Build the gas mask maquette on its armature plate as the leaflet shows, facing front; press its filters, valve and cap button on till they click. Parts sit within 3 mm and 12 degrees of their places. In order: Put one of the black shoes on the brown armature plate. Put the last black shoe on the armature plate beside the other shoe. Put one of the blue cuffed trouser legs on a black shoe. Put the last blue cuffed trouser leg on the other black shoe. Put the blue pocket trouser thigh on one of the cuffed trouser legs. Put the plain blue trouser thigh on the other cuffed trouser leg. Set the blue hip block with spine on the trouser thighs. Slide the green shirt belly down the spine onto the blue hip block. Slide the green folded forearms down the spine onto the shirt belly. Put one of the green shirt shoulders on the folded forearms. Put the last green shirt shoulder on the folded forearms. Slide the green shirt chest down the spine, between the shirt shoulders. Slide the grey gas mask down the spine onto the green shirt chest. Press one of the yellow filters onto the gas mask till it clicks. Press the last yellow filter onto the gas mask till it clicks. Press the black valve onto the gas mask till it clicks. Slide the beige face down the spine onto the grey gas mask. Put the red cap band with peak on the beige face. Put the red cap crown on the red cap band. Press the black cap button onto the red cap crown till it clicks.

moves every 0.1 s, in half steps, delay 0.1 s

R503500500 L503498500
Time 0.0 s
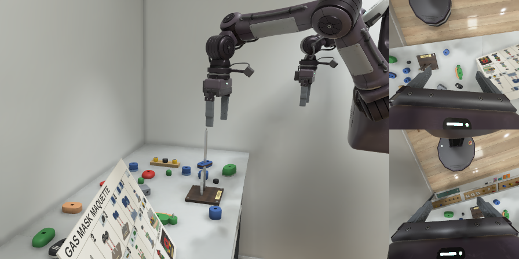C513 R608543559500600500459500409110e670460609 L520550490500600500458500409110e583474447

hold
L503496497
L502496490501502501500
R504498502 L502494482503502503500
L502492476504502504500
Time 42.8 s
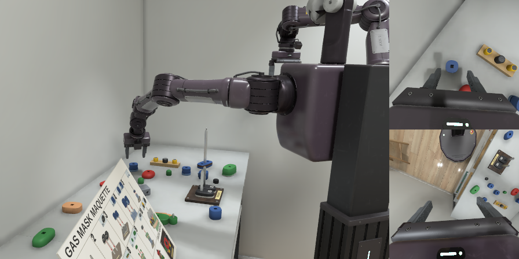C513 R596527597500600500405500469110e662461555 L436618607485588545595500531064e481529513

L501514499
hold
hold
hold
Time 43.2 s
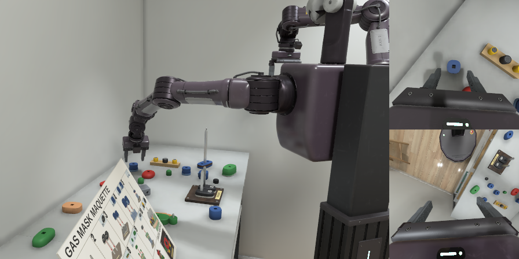C513 R596527597500600500405500469110e662461555 L435621607485588545595500532064e482531514

hold
L498512504500506500500
L494526514500512500500
L497532517
L498530515500504500500
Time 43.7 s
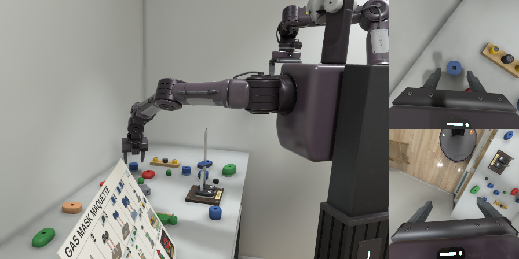C513 R596527596500600500405500469110e662461555 L434624608487588545596500528064e484533518

L498524510
L500518508501500501460
L501508504501500501460
L504502499500500500460
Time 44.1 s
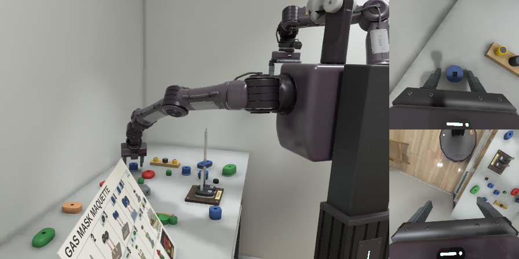C513 R596527597500600500405500469110e662461555 L433630612488588545597500526064e489540525

L503498497500500500460
L503498497500500500460
L504496496500500500490
L504496496500500503490
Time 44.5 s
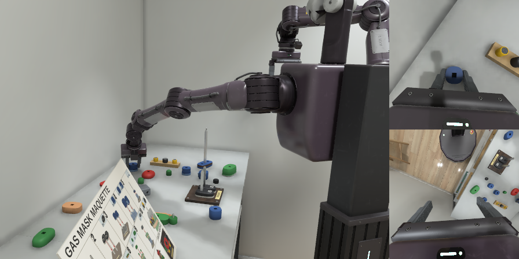C513 R596527597500600500405500469110e662461555 L433631612488588545597499526040e490541527

L504496496501500501490
L504496496500500500500
hold
hold
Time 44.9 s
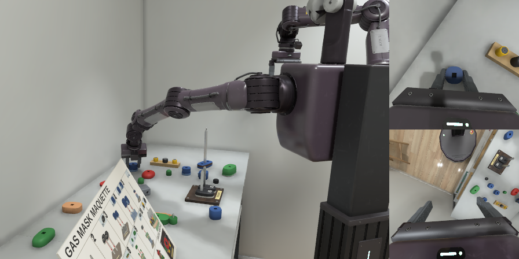C513 R596527597500600500405500469110e662461555 L433631612488588545597500526040e490541526

hold
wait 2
L506496495
hold
L506496495
